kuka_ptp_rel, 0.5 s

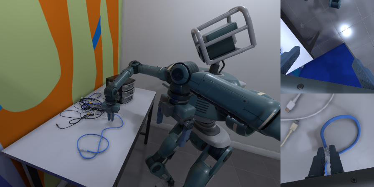R joints 89 66 -108 103 86 -72 -13, 429 -343 47, -1 1 -100, -77 64 1, 11. L joints 114 39 -87 113 -66 99 -103, 367 124 310, 0 0 -100, 0 100 0, 110. Torso joints 327. Camera 658 380 618, -47 -77 -43, -87 47 10

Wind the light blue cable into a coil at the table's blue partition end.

R: PTP_REL {A1 -1.23, A2 -7.87, A3 2.14, A4 -10.05, A5 2.33, A6 -0.73, A7 -23.46}
R: GRIP(0.0)
